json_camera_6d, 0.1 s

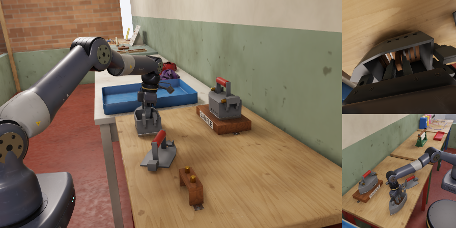R -102 21 1243, -12 95 29, 21 31 -93, 20. Base. Camera 471, -6 -94 -33
{"arm": {"position": [-0.102, 0.021, 1.243], "rotation": [0.970, 0.050, 0.238, 0.212, 0.309, -0.927], "gripper": 0.020}, "base": [0.000, 0.000, 0.000]}

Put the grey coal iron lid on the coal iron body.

{"arm": {"position": [-0.102, 0.017, 1.242], "rotation": [0.970, 0.050, 0.238, 0.212, 0.309, -0.927], "gripper": 0.020}, "base": [0.000, 0.000, 0.000]}
